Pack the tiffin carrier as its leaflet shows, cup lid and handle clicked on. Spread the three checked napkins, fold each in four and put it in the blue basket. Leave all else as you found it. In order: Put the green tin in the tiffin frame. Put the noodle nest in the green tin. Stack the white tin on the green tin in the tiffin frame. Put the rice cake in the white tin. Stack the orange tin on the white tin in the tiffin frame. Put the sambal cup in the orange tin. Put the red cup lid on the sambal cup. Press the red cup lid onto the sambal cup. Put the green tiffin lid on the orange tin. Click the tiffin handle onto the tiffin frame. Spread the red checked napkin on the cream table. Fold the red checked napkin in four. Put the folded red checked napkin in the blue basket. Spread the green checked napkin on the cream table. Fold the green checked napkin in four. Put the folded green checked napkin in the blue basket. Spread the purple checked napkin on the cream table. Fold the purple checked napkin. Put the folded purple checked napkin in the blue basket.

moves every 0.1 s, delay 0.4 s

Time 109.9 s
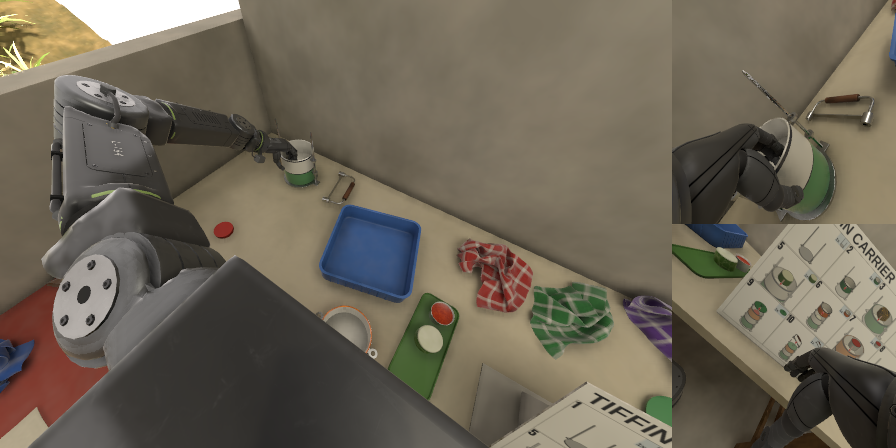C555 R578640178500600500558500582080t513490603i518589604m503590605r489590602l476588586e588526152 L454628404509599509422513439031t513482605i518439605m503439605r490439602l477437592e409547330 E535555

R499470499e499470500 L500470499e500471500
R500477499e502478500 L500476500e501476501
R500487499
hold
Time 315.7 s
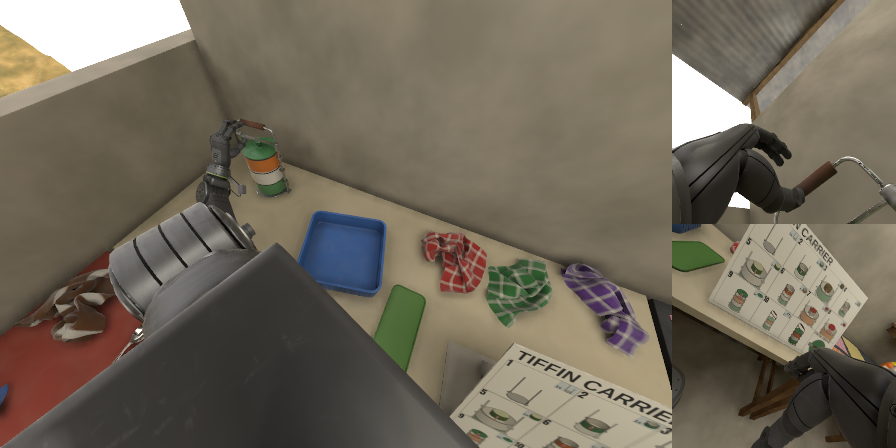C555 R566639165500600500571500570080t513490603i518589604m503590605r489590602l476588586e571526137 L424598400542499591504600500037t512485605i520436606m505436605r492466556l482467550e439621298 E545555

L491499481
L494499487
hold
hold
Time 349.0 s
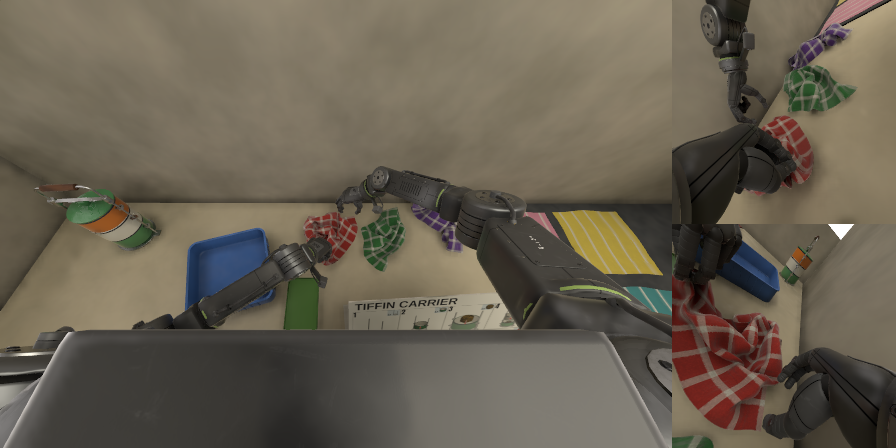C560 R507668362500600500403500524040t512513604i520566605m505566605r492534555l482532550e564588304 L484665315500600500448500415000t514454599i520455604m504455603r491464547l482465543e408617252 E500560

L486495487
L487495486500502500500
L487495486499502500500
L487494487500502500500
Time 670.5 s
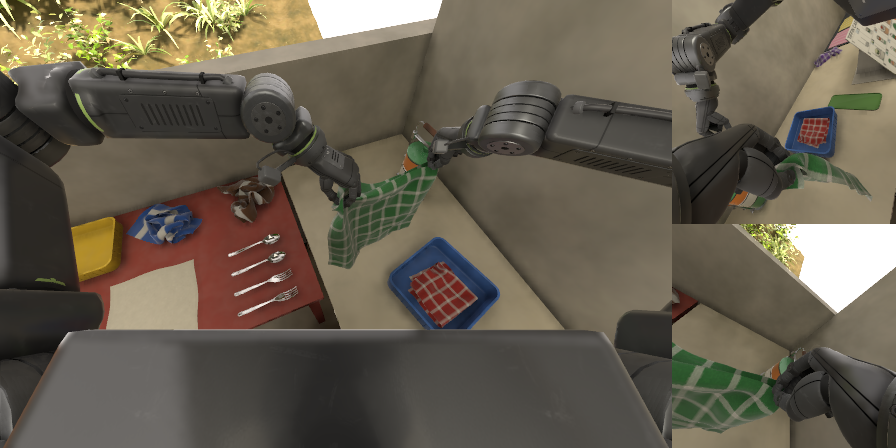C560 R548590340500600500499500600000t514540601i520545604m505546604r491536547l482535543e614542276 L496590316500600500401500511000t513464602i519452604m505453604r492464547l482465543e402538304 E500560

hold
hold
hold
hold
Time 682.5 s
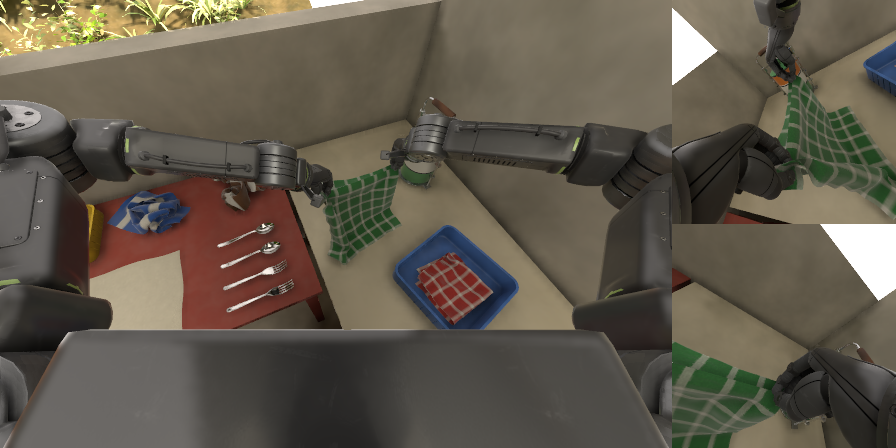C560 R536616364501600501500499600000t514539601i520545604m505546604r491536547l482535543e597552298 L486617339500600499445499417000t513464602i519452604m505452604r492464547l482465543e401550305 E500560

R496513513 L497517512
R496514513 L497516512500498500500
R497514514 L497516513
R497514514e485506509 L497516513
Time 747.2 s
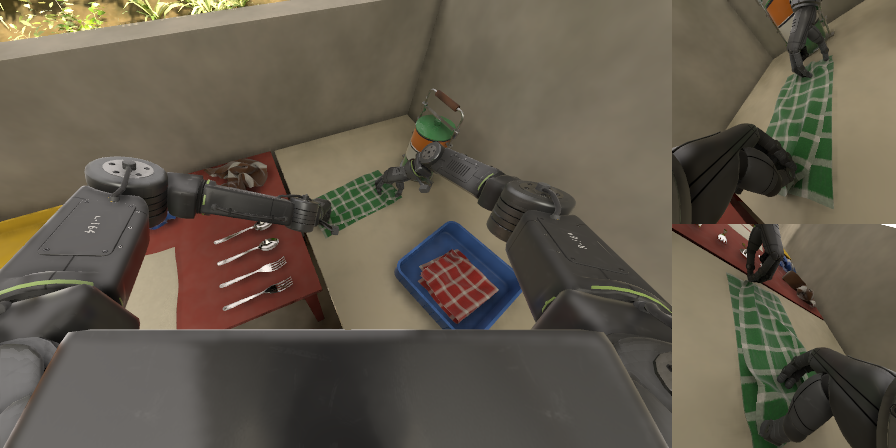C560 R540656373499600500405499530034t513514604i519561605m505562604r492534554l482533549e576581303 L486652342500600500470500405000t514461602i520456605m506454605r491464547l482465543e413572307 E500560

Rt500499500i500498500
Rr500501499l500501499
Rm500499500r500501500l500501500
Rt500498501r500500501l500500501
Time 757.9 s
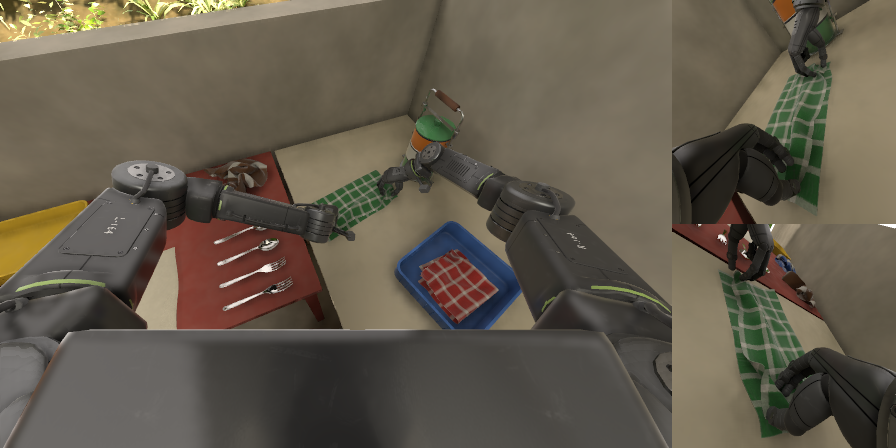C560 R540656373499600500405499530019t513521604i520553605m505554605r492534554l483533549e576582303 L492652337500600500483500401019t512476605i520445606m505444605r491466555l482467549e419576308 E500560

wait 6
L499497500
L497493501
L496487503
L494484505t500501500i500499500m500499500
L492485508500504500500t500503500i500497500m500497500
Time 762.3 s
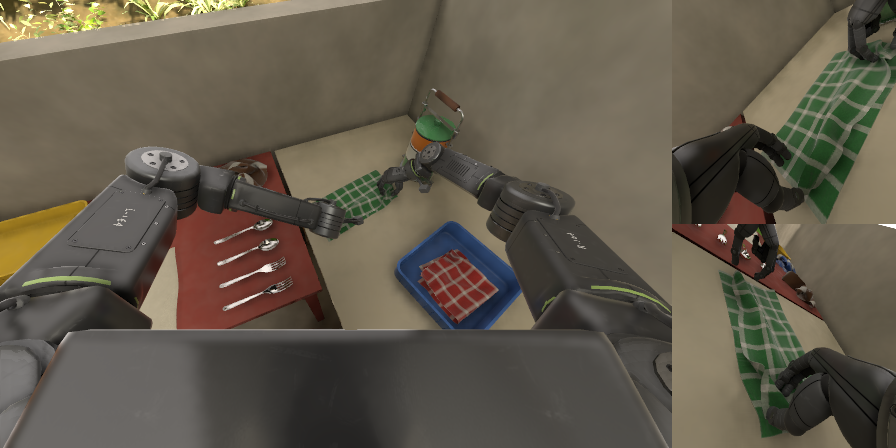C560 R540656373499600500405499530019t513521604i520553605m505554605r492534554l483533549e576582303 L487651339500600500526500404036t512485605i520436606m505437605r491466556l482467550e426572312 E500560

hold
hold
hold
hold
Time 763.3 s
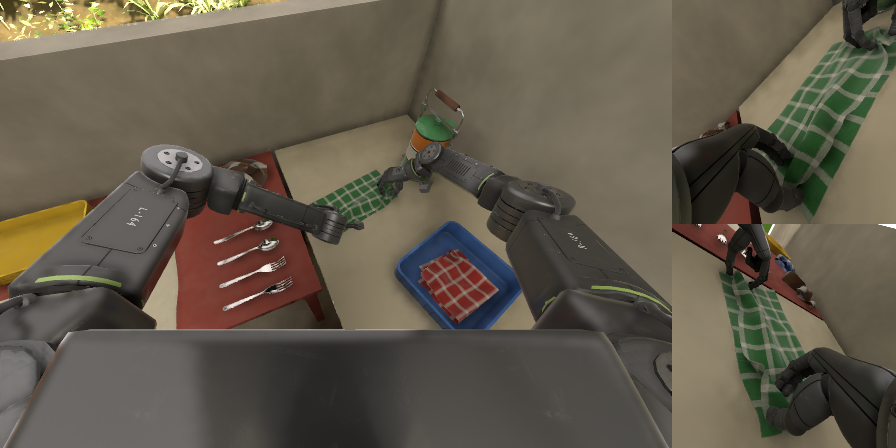C560 R540656373499600500405499530019t513521604i520553605m505554605r492534554l483533549e576581303 L488655339500600500526500404035t512484605i520437606m505437605r491466556l482467550e430572312 E500560

hold
Lt500496500i500504500m500503500
Lt500496499i500503499m500502499
Lt501491498i500505499m500504499r500500498l501500499
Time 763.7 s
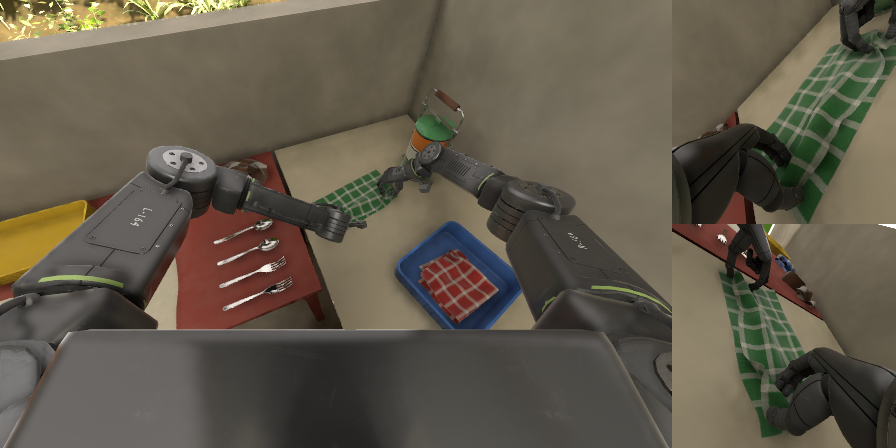C560 R540656373499600500405499530019t513521604i520553605m505554605r492534554l483533549e576581303 L490655340500600500527500404034t512484605i520437606m505438605r491466556l482467550e431572312 E500560

Lt500499500i500502500m500501500r501500500l501500500
Lt500495500i500503500m500502500r500500499
Lt500502501i500500501r500500501
Lt500498500i500502500m500502500
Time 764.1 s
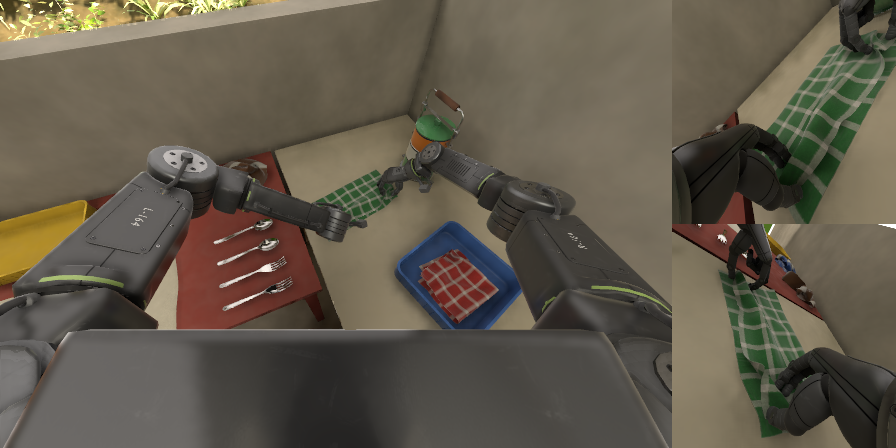C560 R540656373499600500405499530019t513521604i520553605m505554605r492534554l483533549e576581303 L490655340500600500527500404026t513479604i520441605m505440605r491466555l482467550e431572312 E500560

Lt501493498i500505499m500504499r500500498l500500499
Lt500497500i500505499m500504500r500501500l500500501
Li500503500m500504500r500500501
Lt500501500m500500501r500500501l500500501
Lt500493498i500503499m500503499r500499498l500500498
Lt501486496i499507498m500505498r500500497
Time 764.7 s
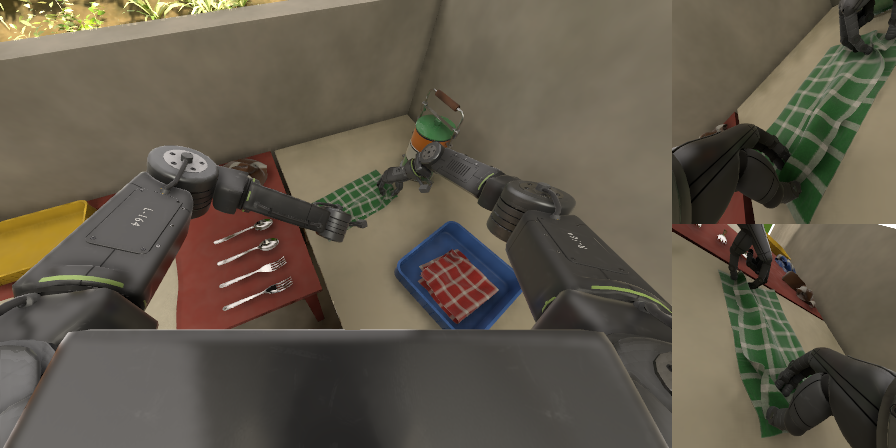C560 R540656373499600500405499530019t513521604i520553605m505554605r492534554l483533549e576581303 L490655340500600500527500404016t513474604i520446605m505444604r492466555l482467549e431572312 E500560

Lm500506498
Lr500500498l501500498
Lt500495498i500504499m500503499r500500498
Lt500494498m500503499r500500498l501500498
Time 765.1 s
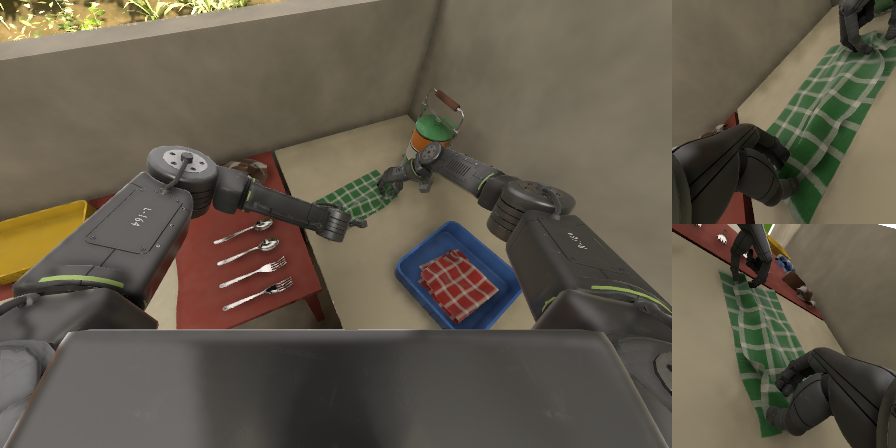C560 R540656373499600500405499530019t513521604i520553605m505554605r492534554l483533549e576581303 L490655340500600500527500404006t513468602i519450604m505448604r492466554l482467549e431572312 E500560

Lr500500498l500500498
Li499505499r500500498
Lt501493498m500503499r500500498l500500498
Lr500500498
Li499506498m500504499r500499498l500499498
Lt501492497
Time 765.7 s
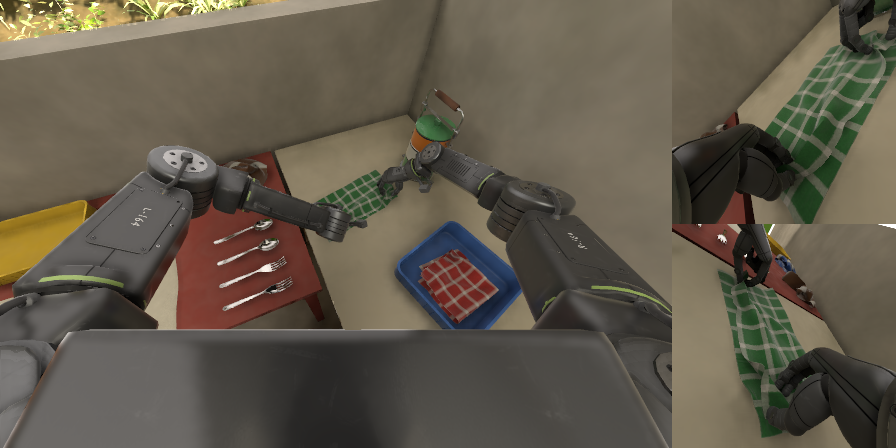C560 R540656373499600500405499530019t513521604i520553605m505554605r492534554l483533549e576581303 L490655340500600500527500404000t513464602i519452605m505452603r492466550l482467545e431572312 E500560

hold
Lr499499499l500499499
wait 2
Lr500499500
L499499499
L499497499
L499493500
L499489500i499507498m499504499e500489503
L499486500e502483505
L498485500e502482505
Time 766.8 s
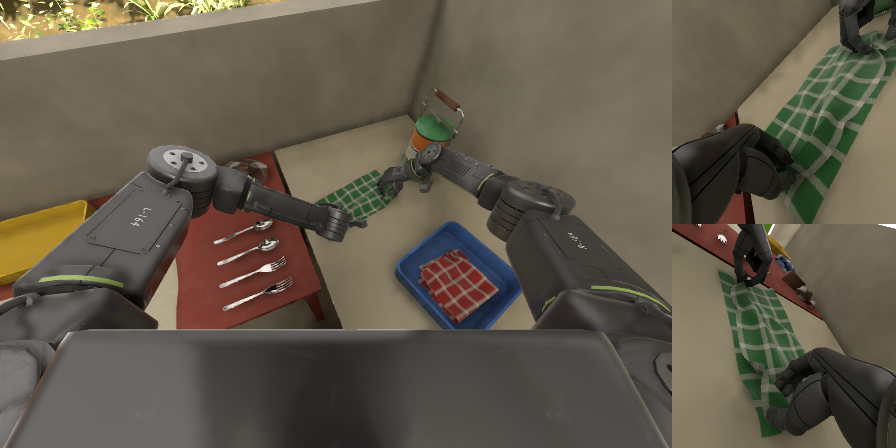C560 R540656373499600500405499530019t513521604i520553605m505554605r492534554l483533549e576581303 L490655340500600500526500404000t514464602i520452605m505452604r491464547l482465542e431572312 E500560

L498485500t501491496m500504498e500484504
L498485500e498486503
L498487500e498489502
L498489500e501486503
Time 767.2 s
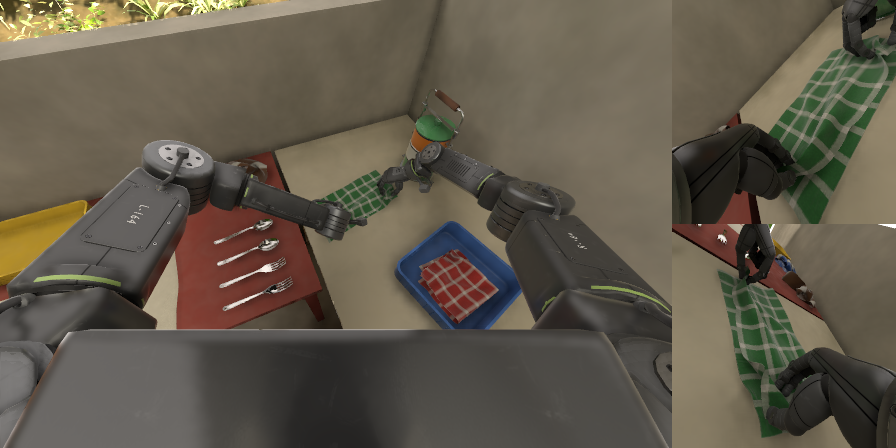C560 R540656373499600500405499530019t513521604i520553605m505554605r492534554l483533549e576582303 L490652340500600500526500404000t514465603i520453605m505453604r491464547l482465542e431568314 E500560

L499492500
hold
hold
hold
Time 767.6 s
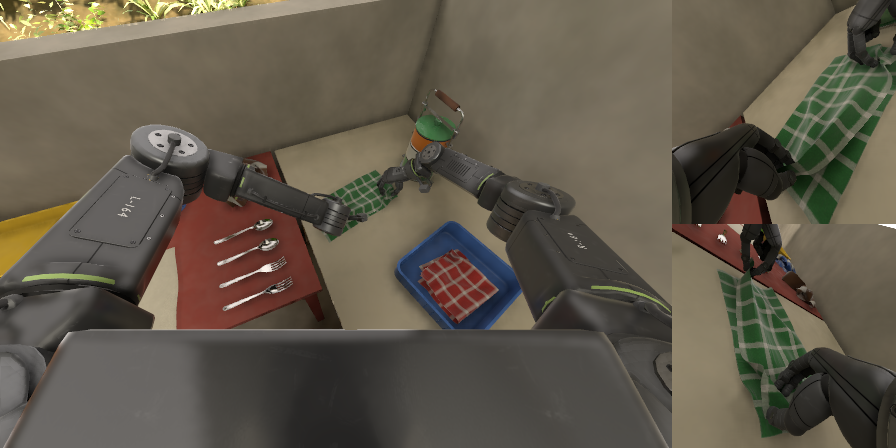C560 R540656373499600500405499530019t513521604i520553605m505554605r492534554l483533549e576582303 L489647340500600500526500404000t514465603i520453605m505454604r491464547l482465542e431563314 E500560

hold
Lt500493497i499505498m500502499l500500501
Lt500504501i500497500m500494501r500500502l501502502
Lt499516502i500487501m500486502r500501503l501501504
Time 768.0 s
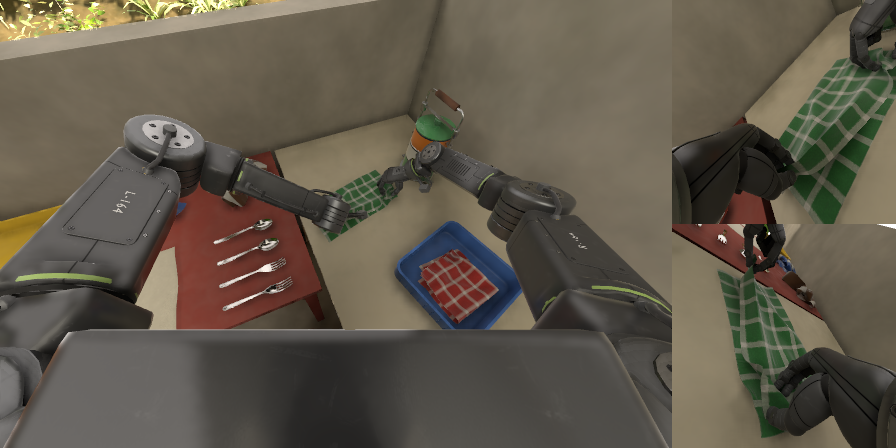C560 R540656373499600500405499530019t513521604i520553605m505554605r492534554l483533549e576581303 L489645340500600500526500404000t514465603i520453605m505454604r491464547l482465543e431561315 E500560

Lt499520502i500484500m500484501r500502507l501502506
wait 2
Li500498500r500500502
Ll500500501
hold
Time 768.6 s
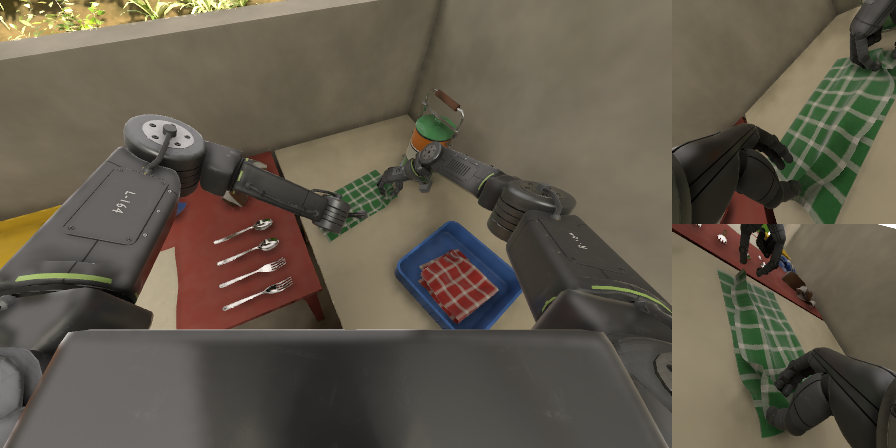C560 R540656373499600500405499530019t513521604i520553605m505554605r492534554l483533549e576581303 L489645340500600500526500404031t513482605i520438605m505438605r492466553l482467548e431561315 E500560

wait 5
L499501498500498500500t500504500i500496500m500496500
L498503497501496500500
L497506496501493499500
L496508496500491499500
L495509495500489500500
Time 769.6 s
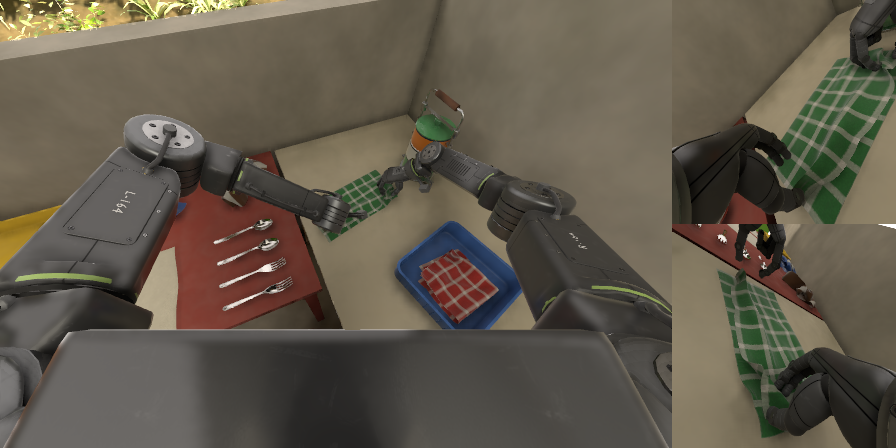C560 R540656373499600500405499530019t513521604i520553605m505554605r492534554l483533549e576581303 L489645340500600500527500404036t513485605i520436605m505436605r492466555l482468550e431561315 E500560

L495509495500489500500e506508499
L496510496500492500500e506507499
L497510498500495500500e506507499
L498511499e504507499
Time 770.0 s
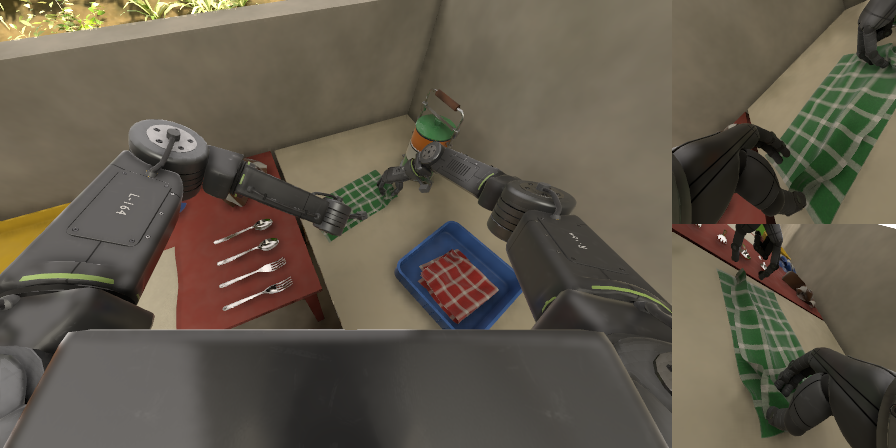C560 R540656373499600500405499530019t513521604i520553605m505554605r492534554l483533549e576581303 L488648339500600500534500406044t512489605i520432605m505433605r492466555l482468550e432564314 E500560

L499511500
L498508502
L497505505
L495502508
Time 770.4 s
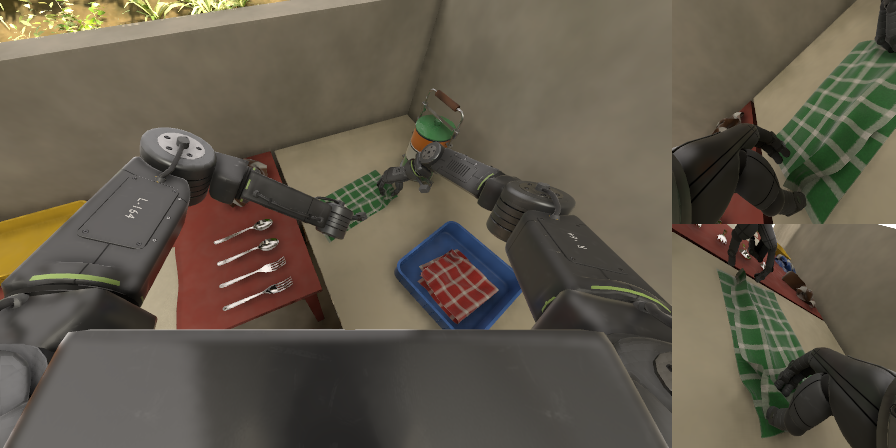C560 R540656373499600500405499530019t513521604i520553605m505554605r492534554l483533549e576582303 L487651339500600500543500410044t512489605i520432605m505432605r492466555l482468550e433567314 E500560

L495501509
L494501510
L495502509
L495502508
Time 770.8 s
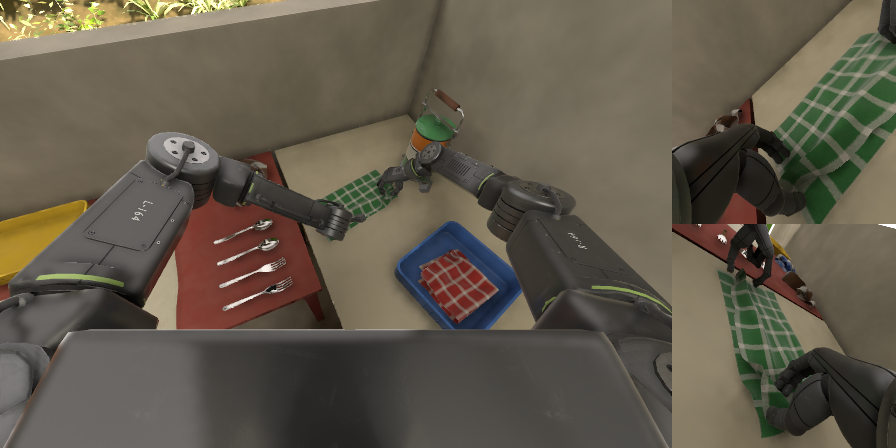C560 R540656373499600500405499530019t513521604i520553605m505554605r492534554l483533549e576581303 L486654340500600500543500410044t512489605i520432605m505432605r492466555l482468550e433568314 E500560

L496501506
hold
hold
hold
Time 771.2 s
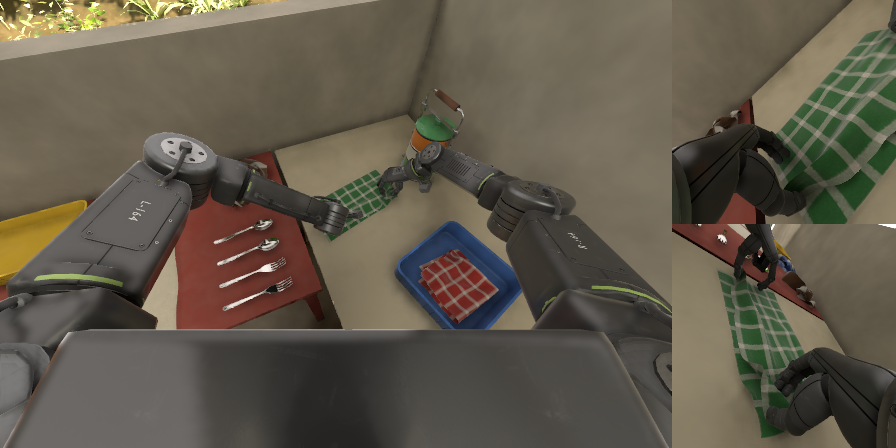C560 R540656373499600500405499530019t513521604i520553605m505554605r492534554l483533549e576581303 L484655343500600500543500410044t512489605i520432605m505432605r492466555l482468550e432568314 E500560

hold
L501498496
L503495492t500502500i500498500m500498500
L506492486
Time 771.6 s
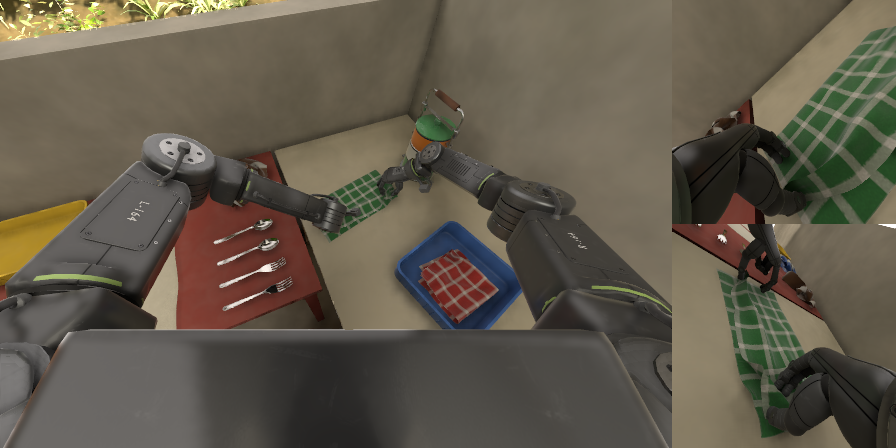C560 R540656373499600500405499530019t513521604i520553605m505554605r492534554l483533549e576581303 L484655344500600500543500410044t512489605i520432605m505432605r492466555l482468550e432568314 E500560

L508489483501502500500e503493502
L506486486502508500500
L502484491502515501500
L499483496503519501500
L498482497503521501500
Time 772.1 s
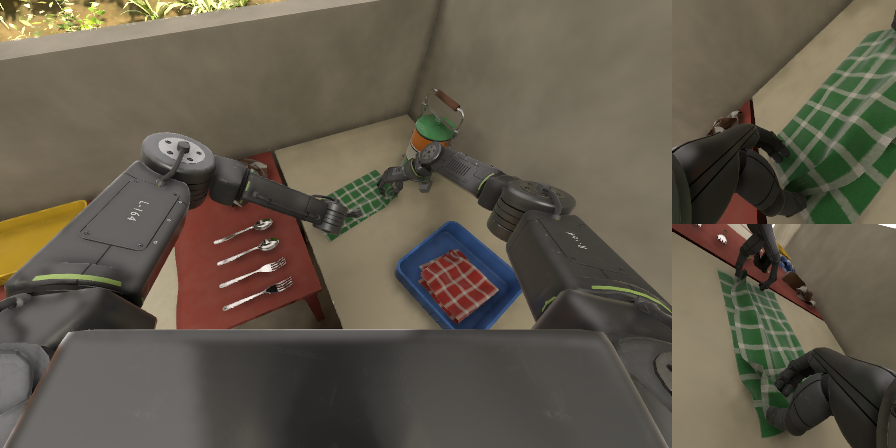C560 R540656373499600500405499530019t513521604i520553605m505554605r492534554l483533549e576581303 L485653341500600500543500410047t512490605i520431605m505431605r492466555l482468550e432567314 E500560

L498482498503521501500e487478501
L498483498503521501500t500501500i500499500m500499500
L498488499505521500500
L498493499506520498500
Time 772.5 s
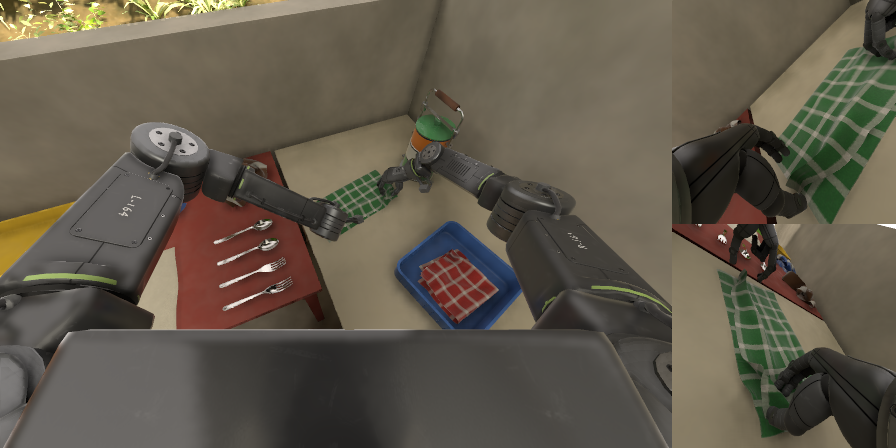C560 R540656373499600500405499530019t513521604i520553605m505554605r492534554l483533549e576581303 L486648339500600504528503404048t512491605i520431605m505431605r492466555l482468550e429562314 E500560

L498497499506520497500e478501494
L497499499506520497500e472508491
L497500499507520497500e470512489
L497500499507520496500e467515486
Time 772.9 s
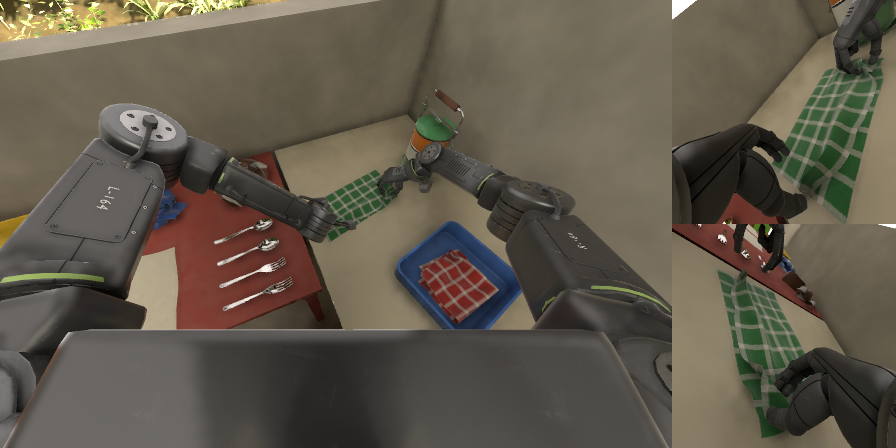C560 R540656373499600500405499530019t513521604i520553605m505554605r492534554l483533549e576582303 L485643339500600508503508400049t512491605i520430605m505430605r492466555l482468550e424556314 E500560

L497501499507520496500e469515485
L497501500507520496500e469516483
L497501500507520496500e470516482
L497500500508520496500e472516481
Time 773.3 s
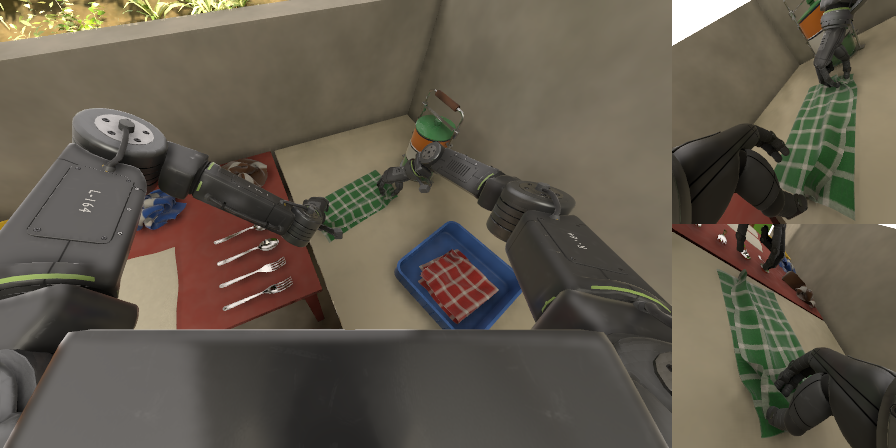C560 R540656373499600500405499530019t513521604i520553605m505554605r492534554l483533549e576581303 L485643339506599515481516403049t512491605i520430605m505430605r492466555l482468550e415559311 E500560

L497500500508520496500
L497500500507520496500
L497501499507520496500
L498500500507520496500
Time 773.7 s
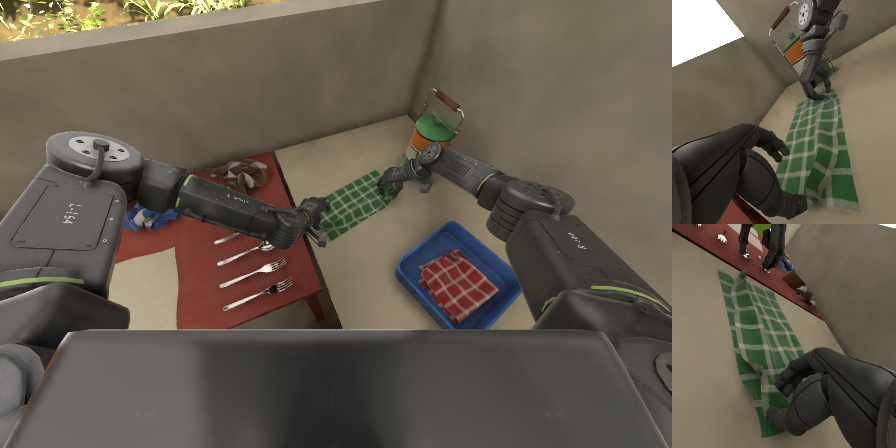C560 R540656373499600500405499530019t513521604i520552605m505554605r492534554l483533549e576582303 L484643339515597520460524412049t512491605i520430605m505430605r492466555l482468550e405564305 E500560

L498500500507520496500
L497501500507519497500
L497501500506517497500
L498501499505513498500
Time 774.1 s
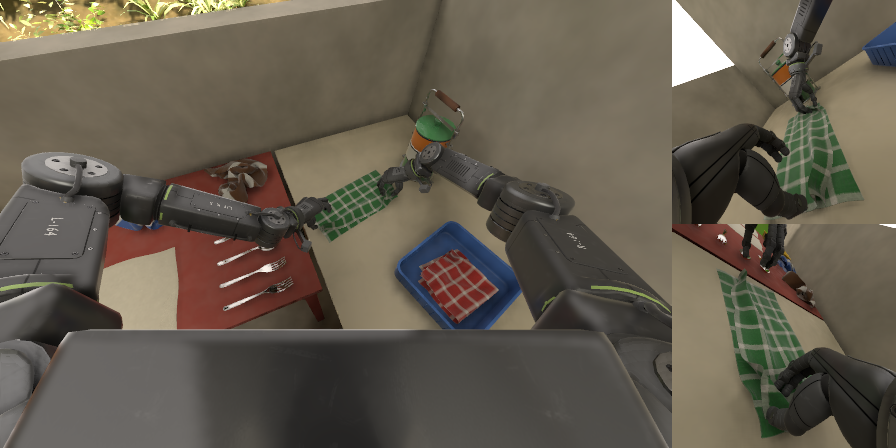C560 R540656373499600500405499530019t513521604i520552605m505554605r492534554l483533549e576582303 L484643339524594524442534426049t512491605i520430605m505430605r492466555l482468550e398567300 E500560

L498500499503508499500
hold
hold
hold
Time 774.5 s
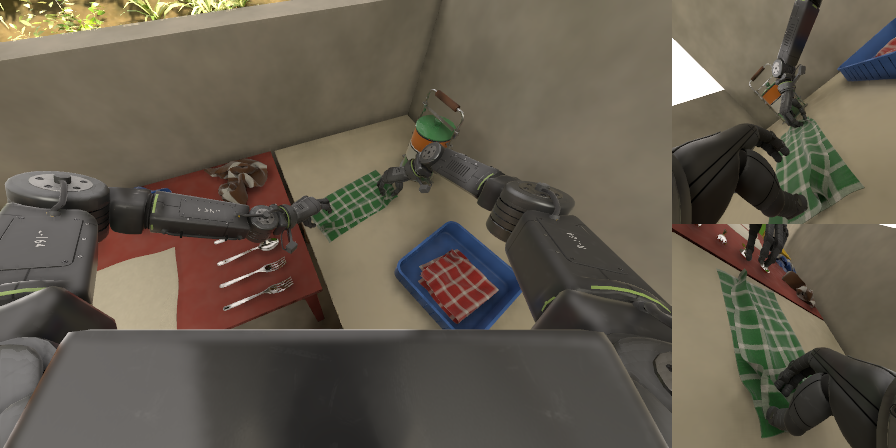C560 R540656373499600500405499530019t513521604i520552605m505554605r492534554l483533549e576582303 L483643340533591525429541443049t512491605i520430605m505430605r492466555l482468550e394571295 E500560

hold
hold
hold
L502500499
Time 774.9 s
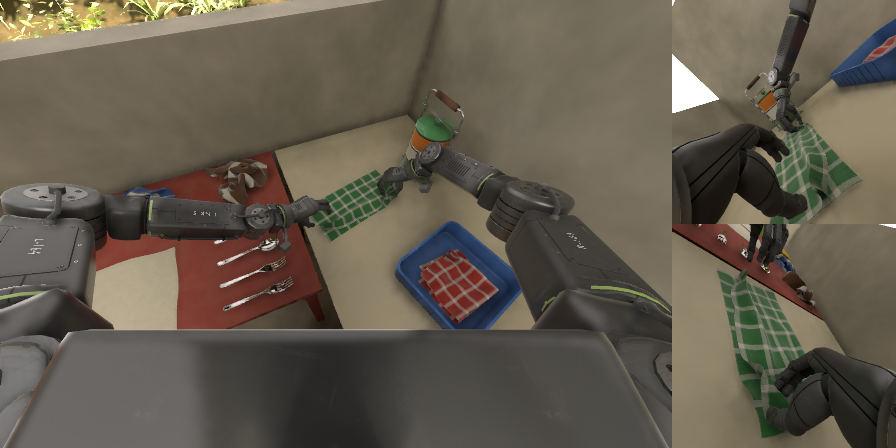C560 R540656373499600500405499530019t513521604i520552605m505554605r492534554l483533549e576582303 L483643340534591525427543447049t512491605i520430605m505430605r492466555l482468550e393572294 E500560

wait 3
L500501499
L501504499
L502508499
L503511498
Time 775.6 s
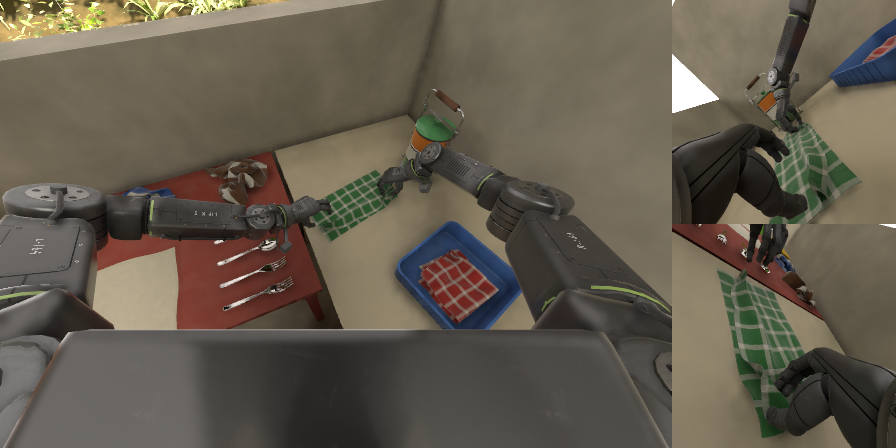C560 R540656373499600500405499530019t513521604i520552605m505554605r492534554l483533549e576582303 L483644340534591525427543447049t512491605i520430605m505430605r492466555l482468550e393572294 E500560

L503513497
L503513497
L503514497e505511499
L503512498
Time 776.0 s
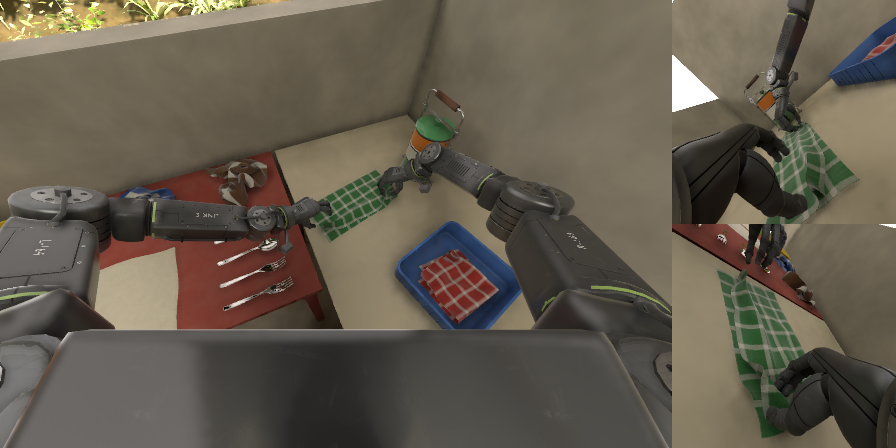C560 R540656373499600500405499530019t513521604i520552605m505554605r492534554l483533549e576582303 L484646339534591525427542447049t512491605i520430605m505430605r492466555l482468550e394574294 E500560

L505510499
L507507501
L510505503
L512502505
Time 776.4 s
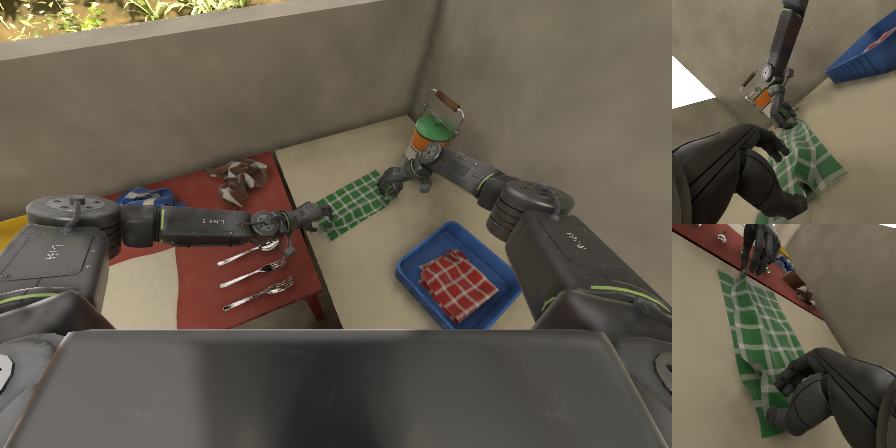C560 R540656373499600500405499530019t513521604i520552605m505554605r492534554l483533549e576582303 L485650339535591525427543447049t512491605i520430605m505430605r492466555l482468550e395578293 E500560

L513500506
L512499506
L510500505
L508500503
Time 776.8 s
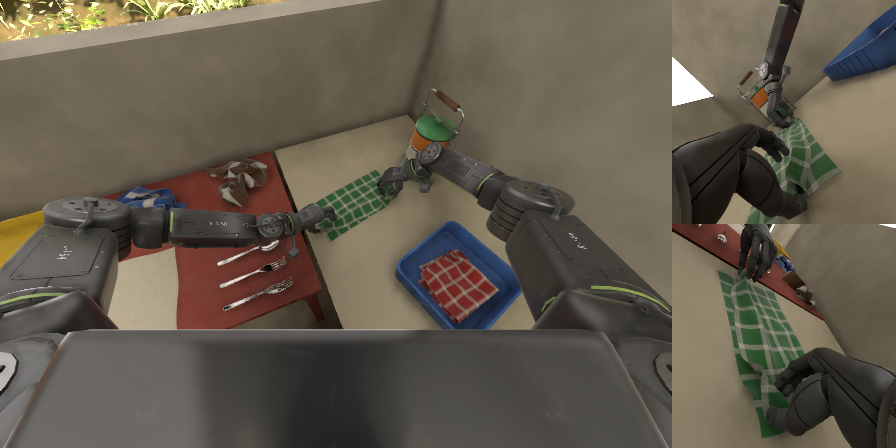C560 R540656373499600500405499530019t513521604i520552605m505554605r492534554l483533549e576582303 L488653340535591525427543447049t512491605i520430605m505430605r492466555l482468550e398580295 E500560

hold
L503499501
L501499500
hold
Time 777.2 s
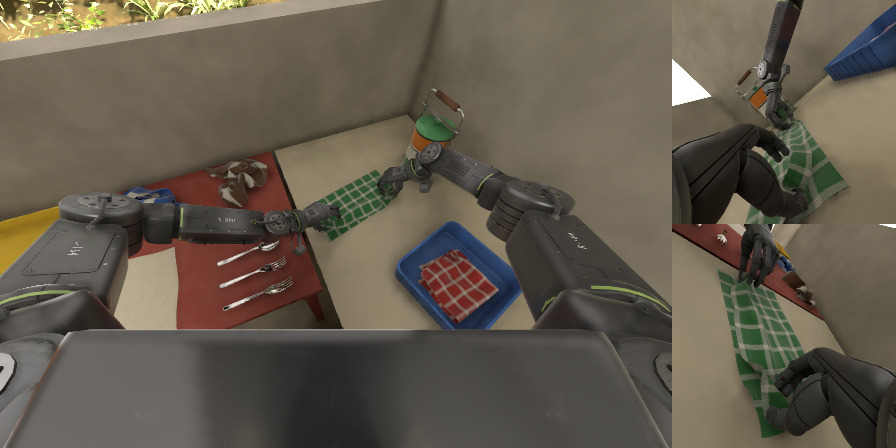C560 R540656373499600500405499530019t513521604i520552605m505554605r492534554l483533549e576582303 L491653342535591525427542447049t512491605i520430605m505430605r492466555l482468550e401581297 E500560

hold
L497499498
L493498496
L488497494
L486496493t500497500i500503500m500502500
L488492496497501503500t500495500i500505500m500505500
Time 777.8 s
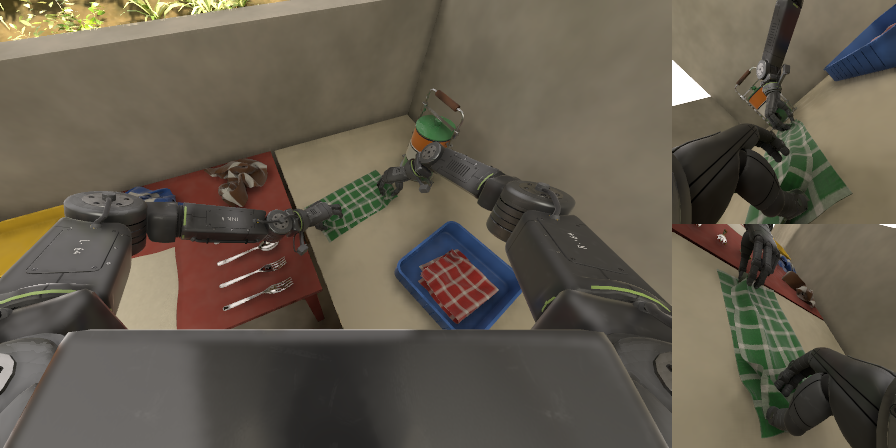C560 R540656373499600500405499530019t513521604i520552605m505554605r492534554l483533549e576582303 L492653342534591525427542447049t512491605i520430605m505430605r492466555l482468550e402580297 E500560

L491488500495501506500i500505500
L494483505493501510500t500495500i500505500m500504500
L495482507492500512500t500496500i500505500m500504500
L496487510491500513500t500496500i500504500m500504500
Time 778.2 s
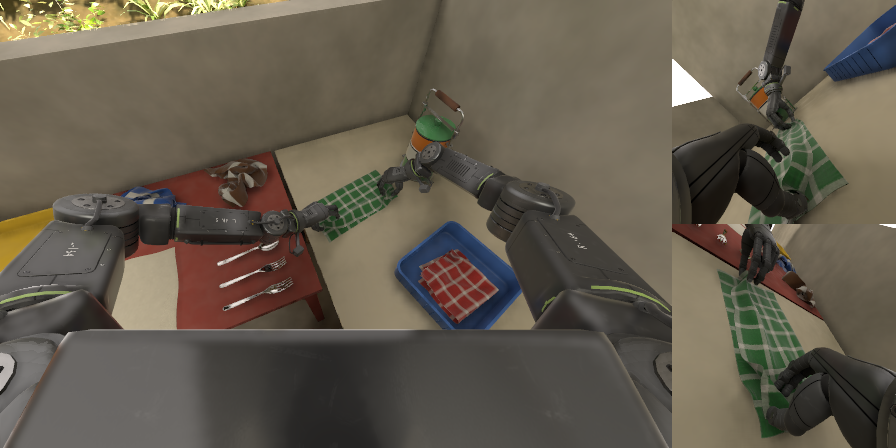C560 R540656373499600500405499530019t513521604i520552605m505554605r492534554l483533549e576582303 L488652340534591525427542447047t512490605i520431605m505431605r492466555l482468550e398579295 E500560

L497494512491500513500t500499500i500501500m500501500
L498502515491500513500t501493499i500503500m500503500r500500499l500499499
L499507517491500513500t500499500i500501500m500500501r500501500l500499500
L500510517491500513500t500494499i500504500m500503500r500500499l500500499
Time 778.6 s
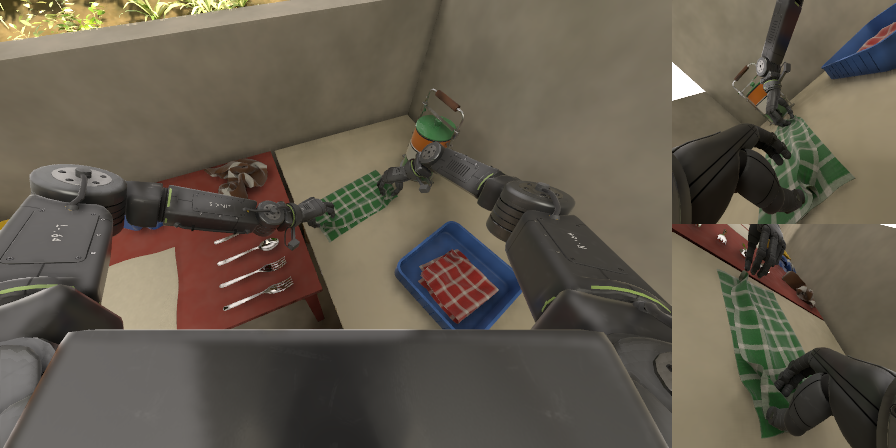C560 R540656373499600500405499530019t513521604i520552605m505554605r492534554l483533549e576582303 L486647341525595517422530445035t512485605i520438605m505436605r492466555l482468550e403563304 E500560

L500511516492500512500t500501500i500499500m500501500r500500501l500500501
L500514511494500509500i500499500
L500516505
L500516501
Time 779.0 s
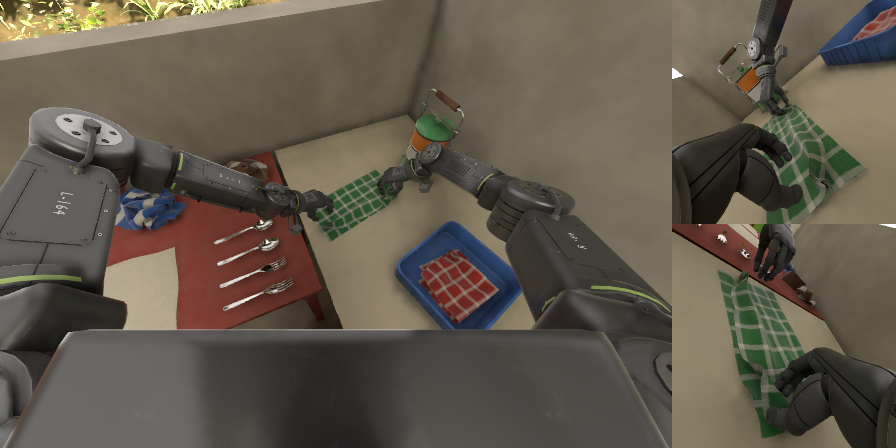C560 R540656373499600500405499530019t513521604i520552605m505554605r492534554l483533549e576582303 L484648346511599507419513443029t513481604i520440605m505438605r492467555l482467550e416552312 E500560

L500513499
hold
L500504499
hold
